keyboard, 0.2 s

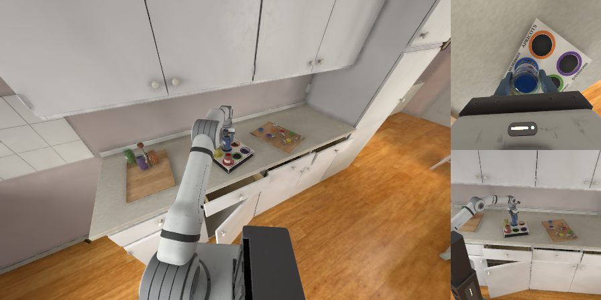R 12 616 822, 4 99 17, 98 -1 -18, 55. Base. Head -87 41. Camera 742, 0 66 76, 100 0 0

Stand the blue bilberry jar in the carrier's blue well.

> f23 x8
